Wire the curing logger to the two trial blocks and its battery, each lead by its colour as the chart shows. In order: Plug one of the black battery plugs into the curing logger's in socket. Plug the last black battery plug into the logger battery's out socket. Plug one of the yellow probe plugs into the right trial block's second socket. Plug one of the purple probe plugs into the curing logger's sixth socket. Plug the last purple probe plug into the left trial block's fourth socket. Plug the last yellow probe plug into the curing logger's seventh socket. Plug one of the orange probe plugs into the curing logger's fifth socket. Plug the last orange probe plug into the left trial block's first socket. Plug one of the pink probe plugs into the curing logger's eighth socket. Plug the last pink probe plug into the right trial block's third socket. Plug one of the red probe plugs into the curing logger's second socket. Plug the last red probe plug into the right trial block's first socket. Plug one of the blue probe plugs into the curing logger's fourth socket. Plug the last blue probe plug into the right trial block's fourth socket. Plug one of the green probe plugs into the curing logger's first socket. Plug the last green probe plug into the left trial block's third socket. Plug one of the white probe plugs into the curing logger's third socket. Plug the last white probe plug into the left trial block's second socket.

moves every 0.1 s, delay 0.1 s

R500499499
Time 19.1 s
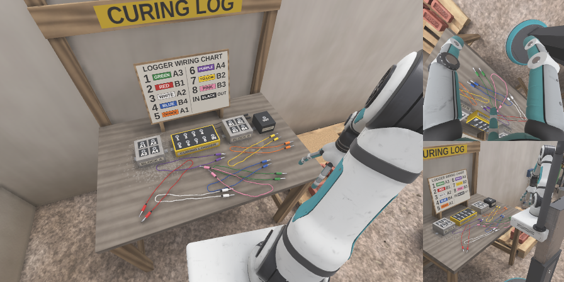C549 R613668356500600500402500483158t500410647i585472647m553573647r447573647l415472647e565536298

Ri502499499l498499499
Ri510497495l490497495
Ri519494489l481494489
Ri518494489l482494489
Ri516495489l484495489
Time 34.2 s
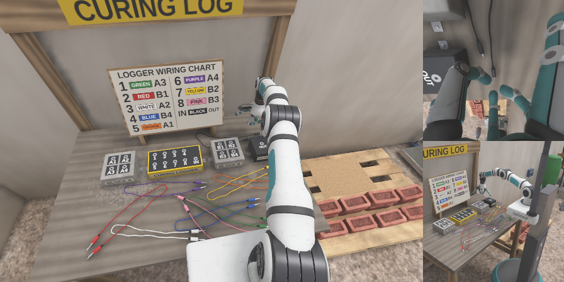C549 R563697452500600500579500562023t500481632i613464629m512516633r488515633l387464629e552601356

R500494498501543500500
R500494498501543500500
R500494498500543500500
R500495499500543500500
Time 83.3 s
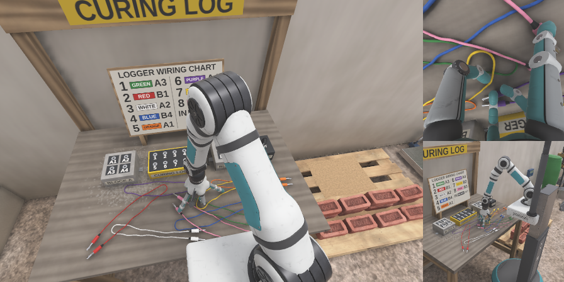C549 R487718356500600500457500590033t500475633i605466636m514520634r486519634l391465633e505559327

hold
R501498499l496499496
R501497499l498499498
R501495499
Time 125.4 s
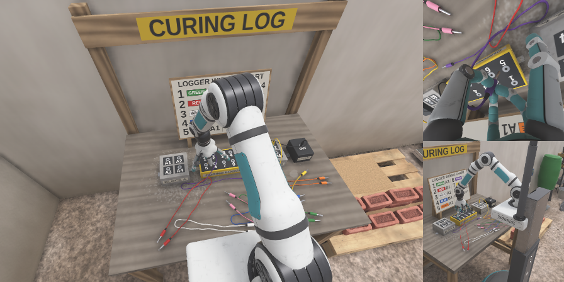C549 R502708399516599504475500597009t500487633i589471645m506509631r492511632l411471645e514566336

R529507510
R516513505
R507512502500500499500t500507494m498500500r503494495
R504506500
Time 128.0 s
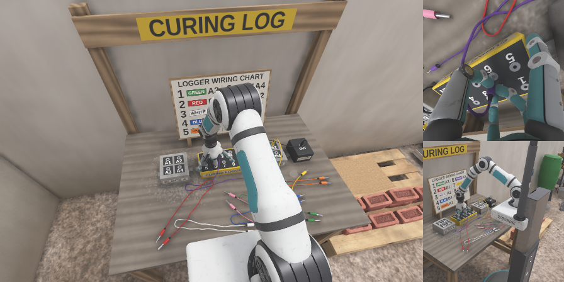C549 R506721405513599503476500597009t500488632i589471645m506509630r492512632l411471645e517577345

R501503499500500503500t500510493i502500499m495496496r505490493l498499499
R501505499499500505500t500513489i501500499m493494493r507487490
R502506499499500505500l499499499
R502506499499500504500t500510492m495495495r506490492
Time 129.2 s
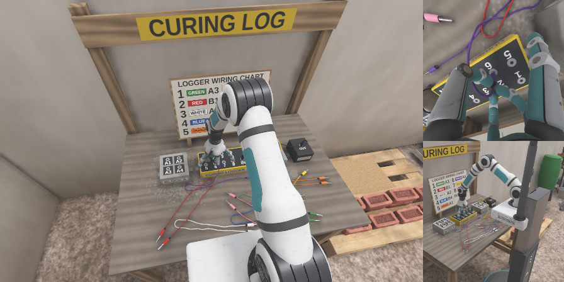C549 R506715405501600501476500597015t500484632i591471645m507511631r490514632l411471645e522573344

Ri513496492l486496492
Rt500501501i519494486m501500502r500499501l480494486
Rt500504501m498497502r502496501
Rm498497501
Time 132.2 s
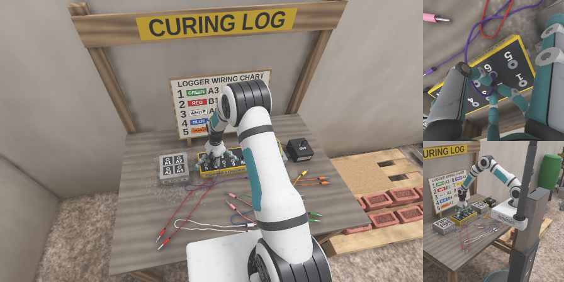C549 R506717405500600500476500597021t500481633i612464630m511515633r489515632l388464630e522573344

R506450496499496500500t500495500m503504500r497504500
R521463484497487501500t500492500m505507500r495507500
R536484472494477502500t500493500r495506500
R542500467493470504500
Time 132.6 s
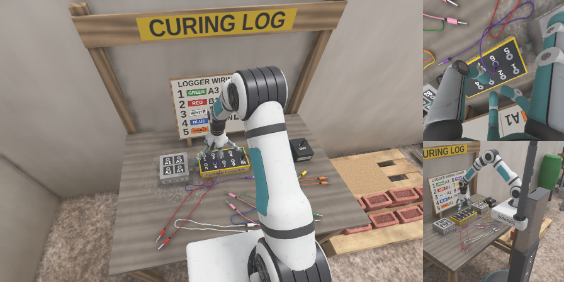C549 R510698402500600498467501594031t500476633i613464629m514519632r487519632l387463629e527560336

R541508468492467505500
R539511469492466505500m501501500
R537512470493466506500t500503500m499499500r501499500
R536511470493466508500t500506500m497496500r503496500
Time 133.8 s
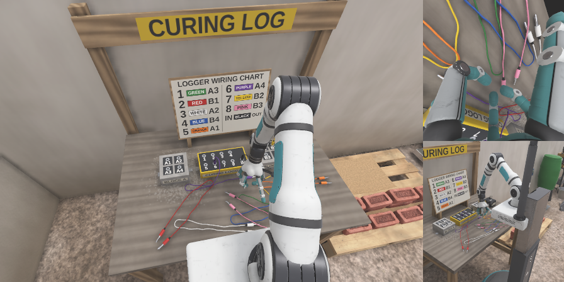C549 R548722370491594467401490497025t500480631i612463630m512516631r488517631l388464630e549572346

hold
R501499500i503499497r498503503
Ri504499496
hold
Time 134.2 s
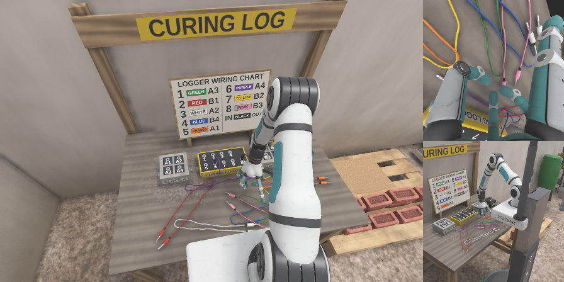C549 R548723370492594467401490495024t500480632i609464632m512516632r488516632l387463629e549573346

Ri502499498
R500505498i502499498
R499515496
R499519495i504499496
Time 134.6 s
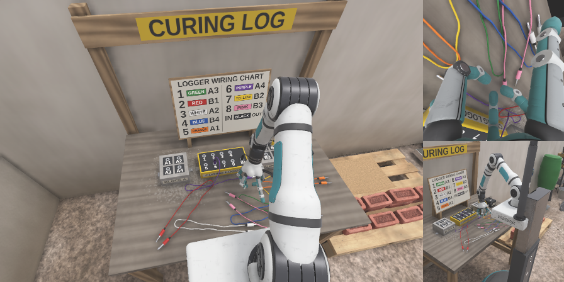C549 R548724370492594467401490495025t500479633i608465633m512517632r488517633l387463629e549574347

R499516496
R500511498
R500508499
R500504497
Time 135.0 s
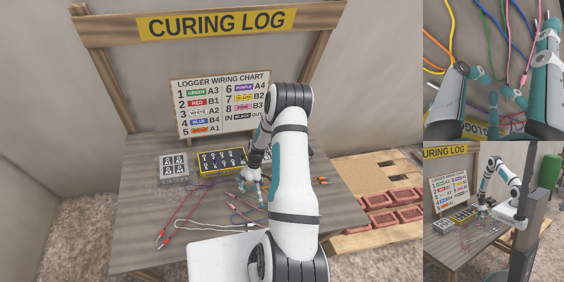C549 R547731369492594467401490495025t500479633i608465633m512517632r488517633l387463629e549579349

R500501491
R500499486
R500499482
R499499479
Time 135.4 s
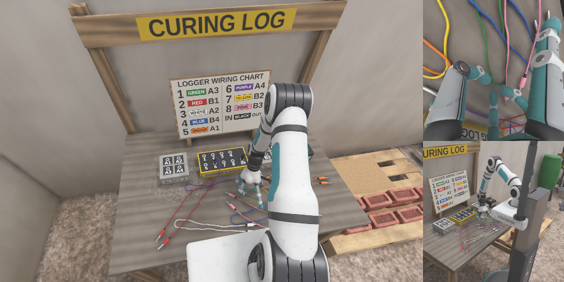C549 R547733366492594467401490495025t500479633i608465633m512517632r488517633l387463629e549579349

R499500478
R499500479
R499499481
R499497487
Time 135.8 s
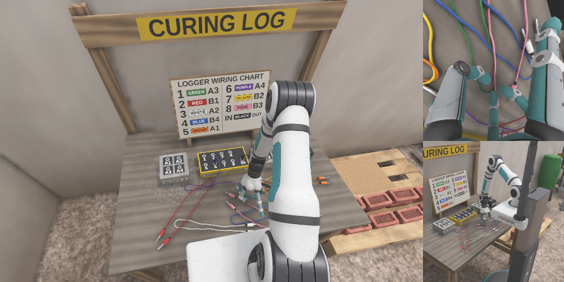C549 R547733357492594467401490495025t500479633i608465633m512517632r488517633l387463629e549576348

R500493496
R501487502
R501480502
R500474500
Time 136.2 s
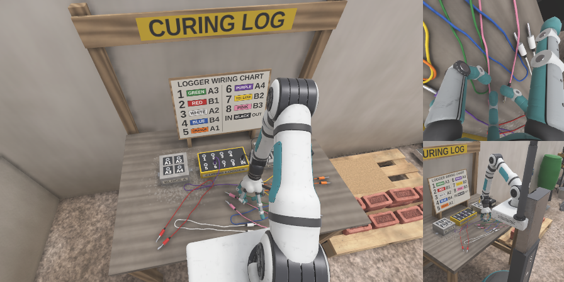C549 R546730354492594467401490495025t500479633i608465633m512517632r488517633l387463629e549573346

R500469499
R501474499
R501487499
hold
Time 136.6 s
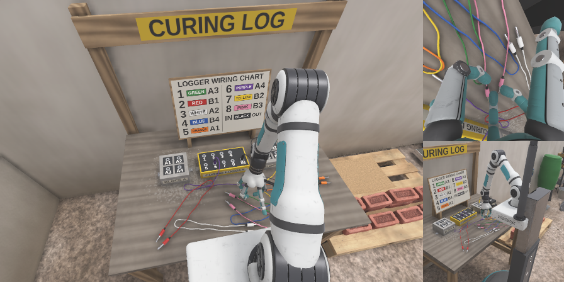C549 R546719355492594467401490495025t500479633i608465633m512517632r488517633l387463629e548564340

hold
hold
hold
R501493506500514495500
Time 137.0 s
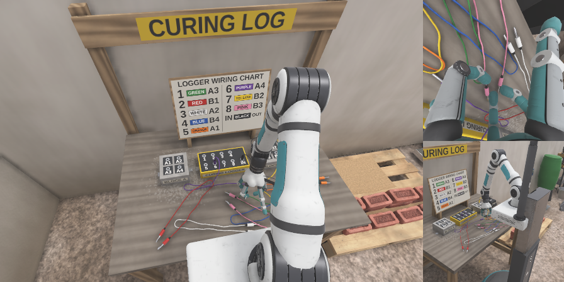C549 R546718355492594467401490495025t500479633i608465633m512517632r488517633l387463629e548563340

R502487514500529490500
R502486516500534488500
R502488513500534488500
R502490511500535489500
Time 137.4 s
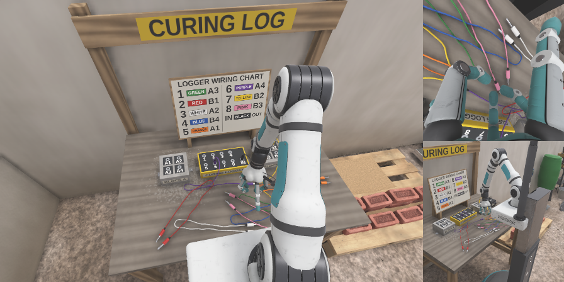C549 R547714360492595469404502529025t500479633i608465633m512517632r488517633l387463629e548561338

R502490511500535489500
R502490510500535489500
R501491510501535490500
R501492509501535490500
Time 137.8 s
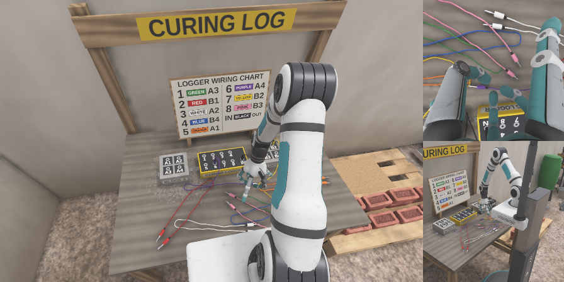C549 R548710365494596473433516573026t500479633i608465633m512517632r488517633l387463629e548559336

R502492509501535491500
R502491509501535491500
R502491508500535491500
R501492508500535492500
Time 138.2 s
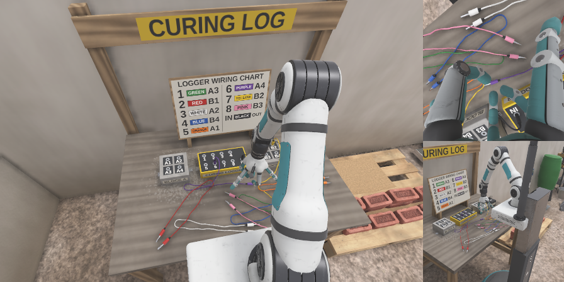C549 R548706369494597477482521596026t500479633i608465633m512517632r488517633l387463629e547556334

R501493508501536492500
R502493508501536492500
R502492508501536492500
R501492508501536493500
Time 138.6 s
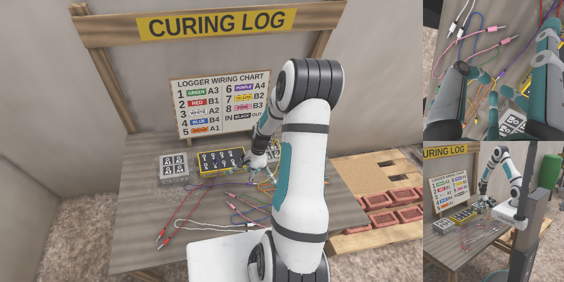C549 R549703373495598481537520591026t500479633i608465633m512517632r488517633l387463629e547555333

R501493508502535493500
R502494509502535494500
R502495509501536494500
R502498509501536494500
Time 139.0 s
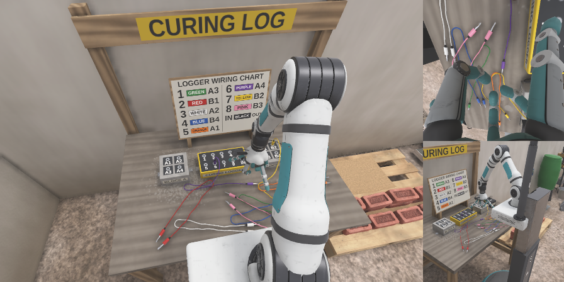C549 R549701378496599485580512559026t500479633i608465633m512517632r488517633l387463629e547553331

R501502508502536495500
R501506505502536495500
R501509502502536495500
R500512501502536496500
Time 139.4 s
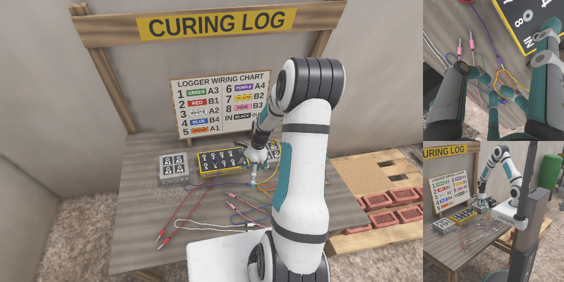C549 R550702381497599489600504508026t500479633i608465633m512517632r488517633l387463629e547554332

R500512500502536497500
R501512500502536497500
R501513499502536497500
R500514498503537497500
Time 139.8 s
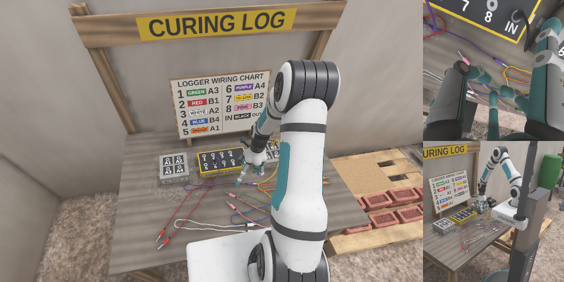C549 R550707382498600493589499455026t500479633i608465633m512517632r488517633l387463629e547557335

R500514499503537497500
R500515499502536498500
R501517499502535498500
R501521499503532498500
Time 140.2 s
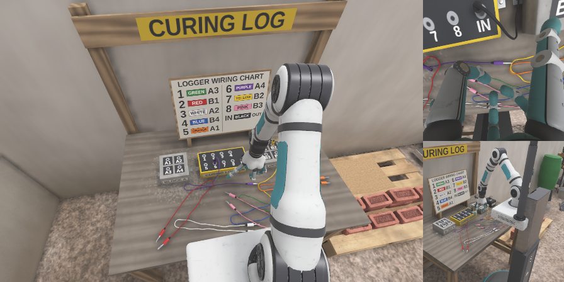C549 R550714382499600497552498415026t500479633i608465633m512517632r488517633l387463629e547560338

R500523499503526499500
R500516499501516500500
R501506499501507500500
hold
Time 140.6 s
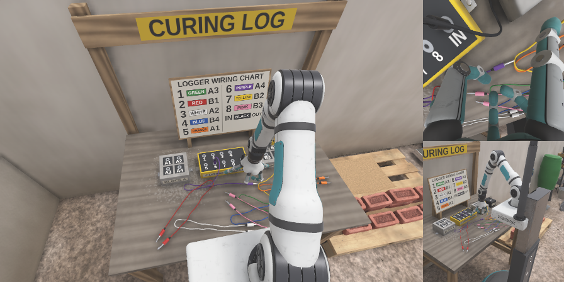C549 R550723382500600499516499401026t500479633i608465633m512517632r488517633l387463629e547566342

R500499498500500500500
R500499499
hold
hold
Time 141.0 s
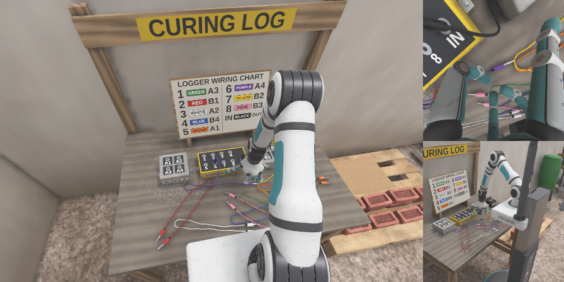C549 R550723382500600500515500401026t500479633i608465633m512517632r488517633l387463629e547566342

hold
R504513497
R508526496
R509531496
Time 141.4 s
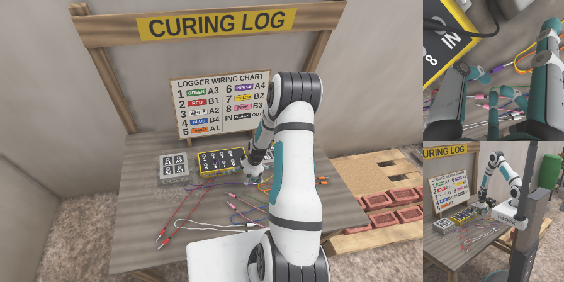C549 R551727382500600500515500401026t500479633i608465633m512517632r488517633l387463629e547568344

R507528496
R505524496
R503519498
R501513499
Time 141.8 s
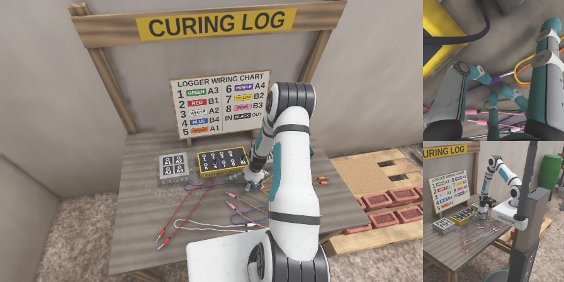C549 R553739380500600500515500401026t500479633i608465633m512517632r488517633l387463629e550578349

R500508499
R500504499
R500503499
hold
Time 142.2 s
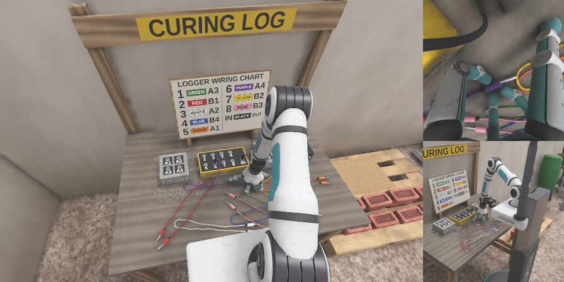C549 R553742380500600500515500401026t500479633i608465633m512517632r488517633l387463629e550582351

Ri504499497
R501500499
Rt500501500i505498495m499499500r501499500
Rt500505500i502499497m498496500r503496500
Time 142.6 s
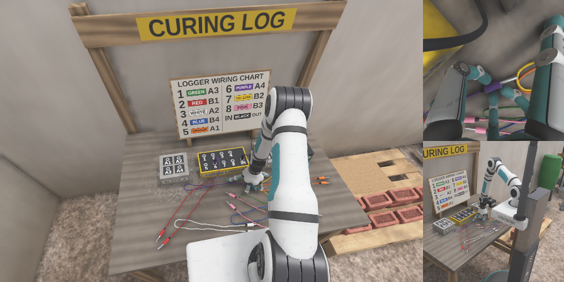C549 R553743381500600500515500401025t500479632i611464631m512517632r488517632l387463629e550582351

hold
Rt500504500m498496500r503496500
Rt500504500i501500500m497496500r503496500
Rt500499500m500500501r503496500
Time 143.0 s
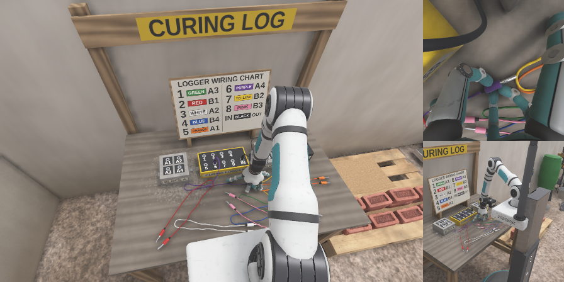C549 R553743380500600500515500401016t500484632i612463629m510513632r491512632l387463629e550582351

Rm500501500r501498500
Rt500503498i498501502m499498498r501499498l501500501
Rt500507496i496501504m497496497r501498497l504501503
Rt500508495i493502506m496495496r502496496l507502506
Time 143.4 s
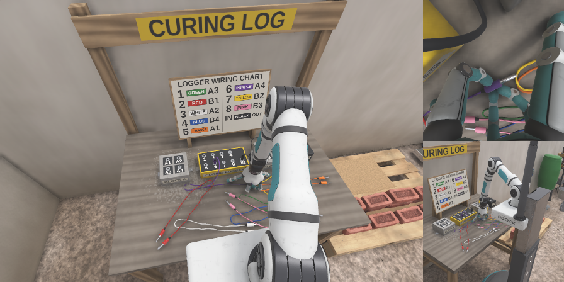C549 R553743380500600500515500401014t500484632i613463629m509513632r492511632l387463629e550582351

Rt500506496l506502505
Ri494502505l506502505
Ri494502505m498495497l506502505
Ri494502505l506502505
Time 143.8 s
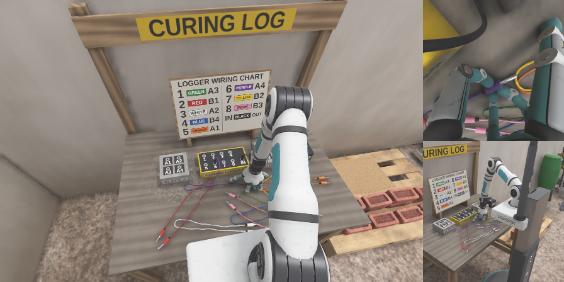C549 R553743381500600500515500401012t500486631i608465634m508512631r492511631l393465634e550582351

hold
R500498499i493502505l506502505
R500488499
R500475498500498500500l506502504
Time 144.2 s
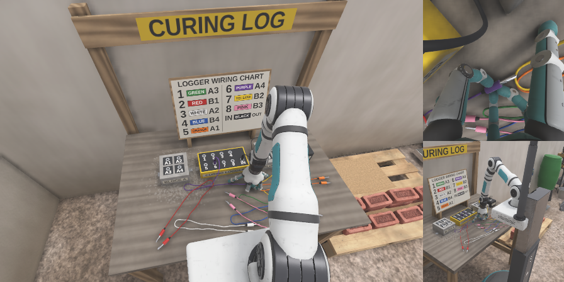C549 R553741381500600500515500401012t500486631i604466637m508512631r492511631l396466637e550582350

R500463499500489500500i495502503
R500456499499479500500i495502503
R498457499500471500500i495502503l504501502
R494463499500466500500i495501503l505502503
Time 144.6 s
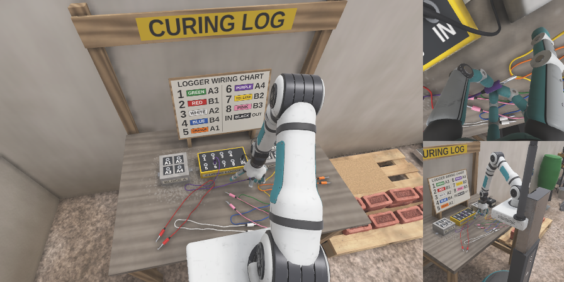C549 R553725381500600500536500407012t500486631i597469641m508512631r492511631l401468640e549570344

R488470499499465500500i496501502l506502503
R482476500499465499500
R477483500500464497500i498501501l504501502
R474490499500465496500i498501501l504501502
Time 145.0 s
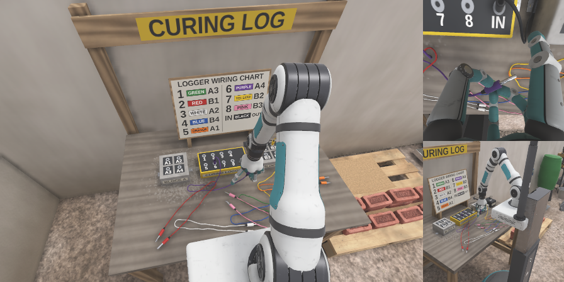C549 R547713381502600500579499438012t500486631i592470644m508512631r492511631l407470643e545559337

R473495498500465495500
R474498499499465494500
R475499499498466493500
R475499499498466493500i498500500m499495497r501495497
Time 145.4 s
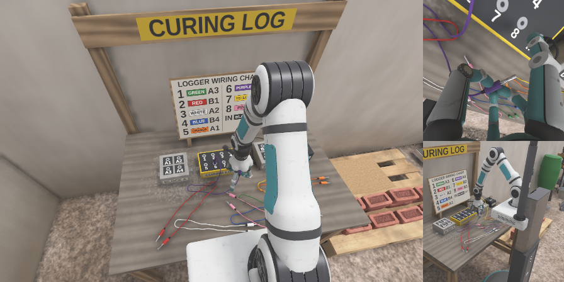C549 R535712380510600502599491487012t500486631i591471645m508512631r492511631l410471645e536557335

R475498499498466493500
R475498499497466492500
R475499499495467491500
R475499499494467490500m497496497r503496497
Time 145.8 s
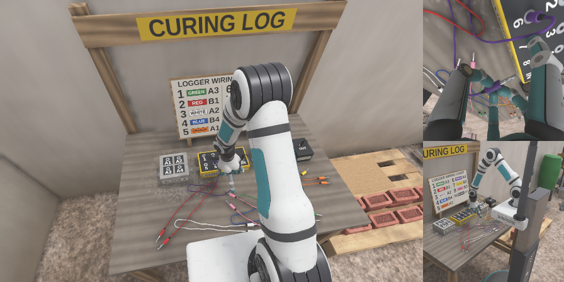C549 R524711381520598505590479539012t500486631i588471645m508512631r492511631l411471645e525558334

R475500498493467490500
R475499498493467490500
R474499499492467490500
R473499499491468489500
